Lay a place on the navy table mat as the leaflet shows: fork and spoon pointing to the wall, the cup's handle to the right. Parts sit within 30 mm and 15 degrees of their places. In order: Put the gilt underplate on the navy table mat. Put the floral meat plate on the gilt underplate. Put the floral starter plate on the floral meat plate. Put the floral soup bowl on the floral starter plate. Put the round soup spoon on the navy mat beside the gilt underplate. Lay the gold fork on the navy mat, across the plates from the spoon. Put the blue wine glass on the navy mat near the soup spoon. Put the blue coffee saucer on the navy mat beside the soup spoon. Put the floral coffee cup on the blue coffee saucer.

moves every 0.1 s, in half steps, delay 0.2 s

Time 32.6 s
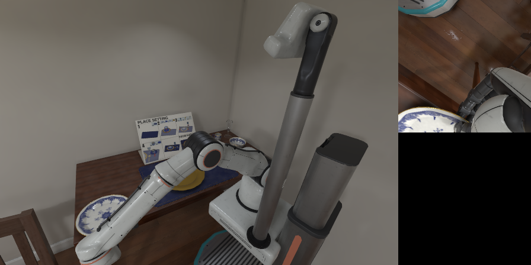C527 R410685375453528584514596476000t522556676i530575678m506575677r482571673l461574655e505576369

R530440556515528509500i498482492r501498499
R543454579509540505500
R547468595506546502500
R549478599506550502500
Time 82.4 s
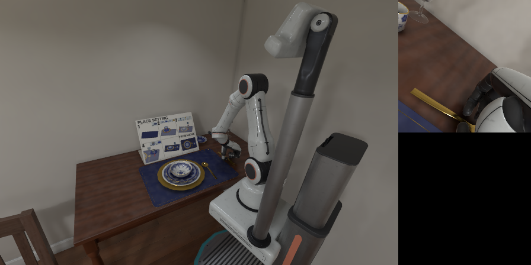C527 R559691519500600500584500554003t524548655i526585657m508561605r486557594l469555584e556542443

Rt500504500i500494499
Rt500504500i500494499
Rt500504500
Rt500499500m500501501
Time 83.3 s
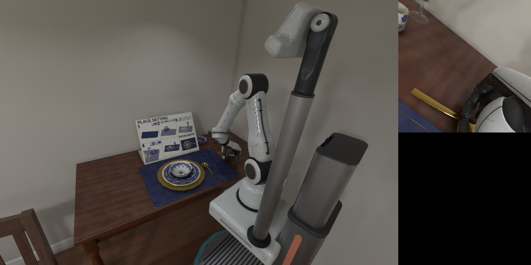C527 R559691519500600500584500553000t525553654i527576656m509562603r486557592l470556582e556542443

Rr500501497l500500498
hold
hold
R500494500
R498482499
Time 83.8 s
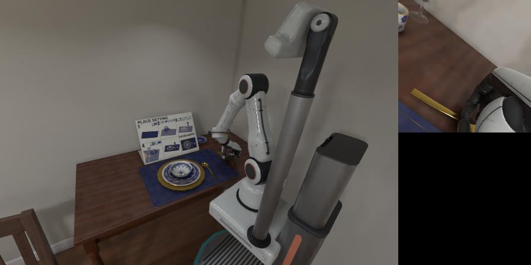C527 R559691519500600500584500553000t525554654i527575656m509562598r486558587l470556579e556542442

R488462496498492503500t500503499i500497499m500500499
R473444492495482506500
R450436486490470513500
R431440482485456516500
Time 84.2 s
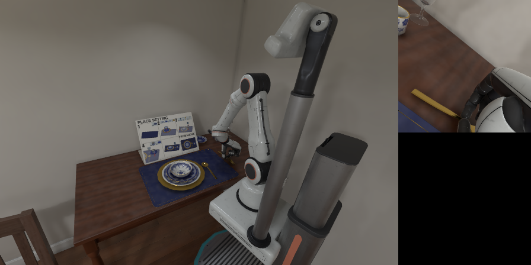C527 R558687519499600499583501555000t525554654i527574656m509562598r486558587l470556579e558540439

R418452479482446516500
R412464477479444517500
R406472475479442514500
R405476472479440511500
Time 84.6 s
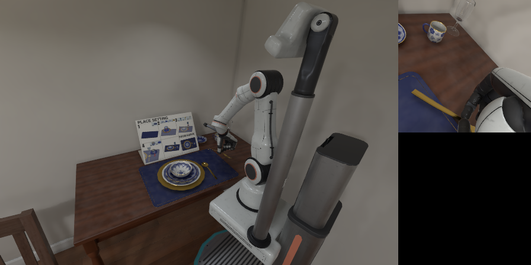C527 R544675514491599488562515577000t525555654i527574656m509562597r486558587l470556579e563535425

R407482470479440507500
R405486469482440506500
R406488465482440506500
R407490460485440503500
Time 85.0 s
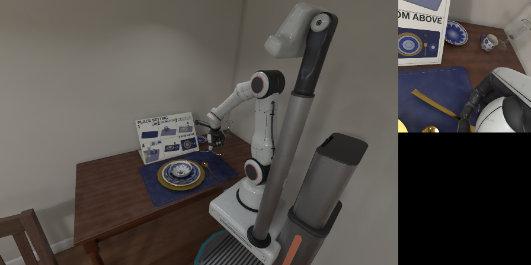C527 R523670508495595470522531592000t525555654i527574656m509562597r486558587l470556579e562535423

R405492456488440503500
R407494453489440501500
R410496450492438501500
R411498448494438501500
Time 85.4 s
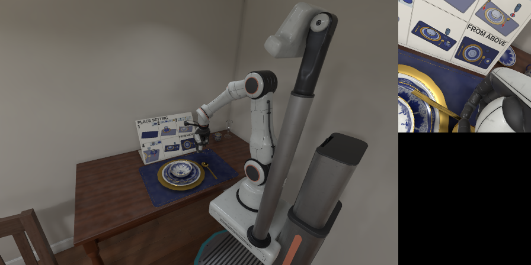C527 R503668499511591461480541589000t525555654i527574656m509562597r486558587l470556579e557536427

R412498444498440503500
R414500441499440504500
R418502439498440506500
R421504436499438507500
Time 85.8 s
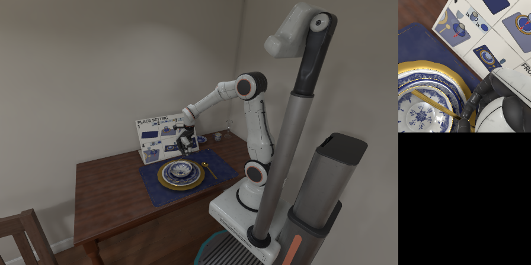C527 R484667489531589467442545568000t525555654i527574656m509562597r486558587l470556579e549539429

R426506435501440511500
R428506433502440514500
R432510434501440516500
R436514432499442517500
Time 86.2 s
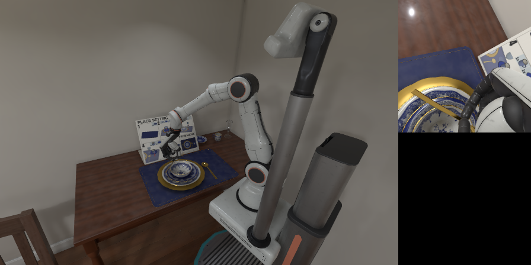C527 R466668477539591485416542534000t525555654i527574656m509562597r486558587l470556579e542540428

R439516432498442519500
R442522435496442522500
R448534437493446522500
R454546442491450521500
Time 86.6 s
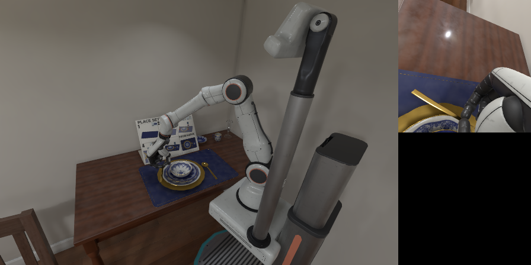C527 R451671464532595504406533492000t525555654i527574656m509562597r486558587l470556579e536542427

R466556456492464517500
R480558474493478512500
R491548488494490508500
R500534497
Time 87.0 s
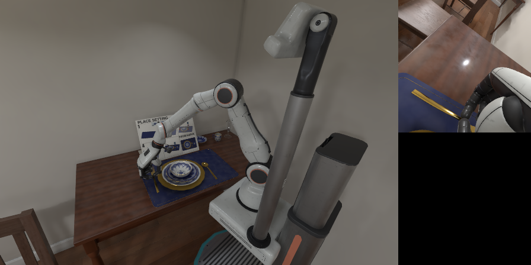C527 R439681452518598509412520457000t525555654i527574656m509562597r486558587l470556579e528547429

R503518500
R503510500499500502500
hold
hold
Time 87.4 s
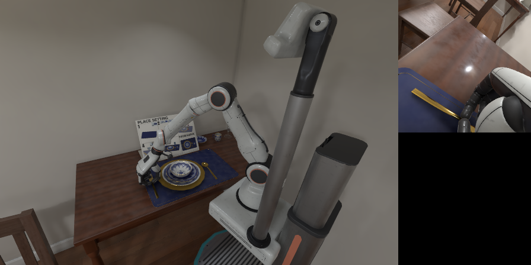C527 R438689450514599508413516453000t525554654i527574656m509562597r486558587l470556579e523551431

R502498501
hold
hold
hold
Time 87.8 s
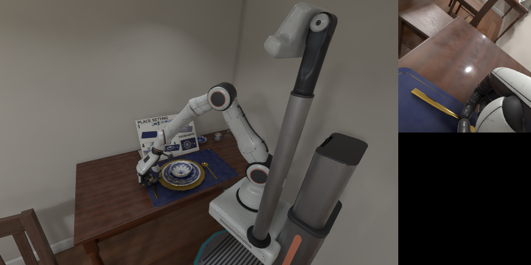C527 R438689450514599507413516453000t525554654i527574656m509562597r486558587l470556579e523551432

Rt500503500
Rt500501500i500499500
Rt500499500i500501500
hold
Rt500498500i500502500
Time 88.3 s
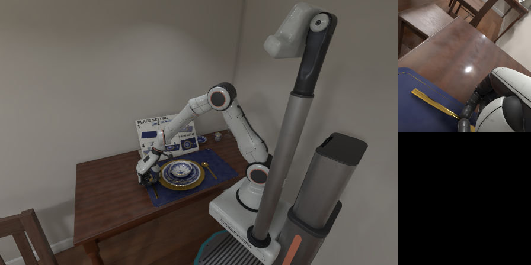C527 R438689451514599507413516453000t525554654i527574657m509562597r486558587l470556579e523551432

Rt500497500i499503500
Rt500495500i499506500
Rt500493500i499509500m500500503r500500503l500500502
Rt500495500
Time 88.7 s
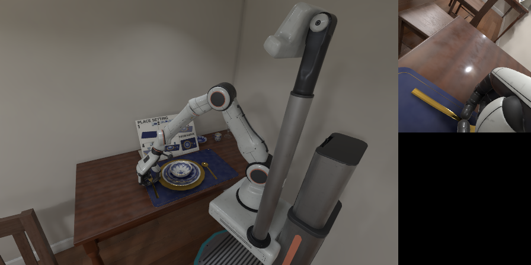C527 R438689450514599507413516453000t524552654i526576656m509562597r486558587l470556579e523551432

Rt500499500m500501505l500500502
Rt500502500m500500503r499500503l500500502
Rm500500503l500500502
Rm500500503r500500503l501500502
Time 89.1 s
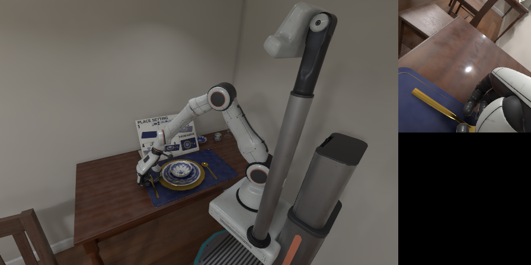C527 R438689450514599507413516453006t524546654i526585656m509562601r486558590l469556581e523551432

Rr500499502l501500502
Rl501499501
Rl500499501
hold
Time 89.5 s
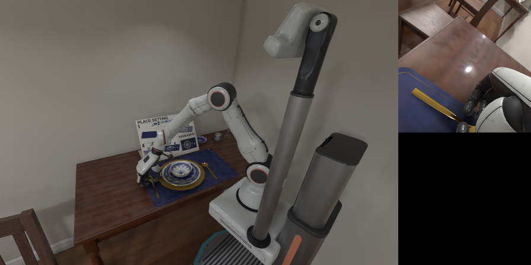C527 R438689451514599507413516453004t524548654i525585656m509562605r486557594l470556584e523551432

hold
R504496498
hold
R503498500
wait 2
R503492500
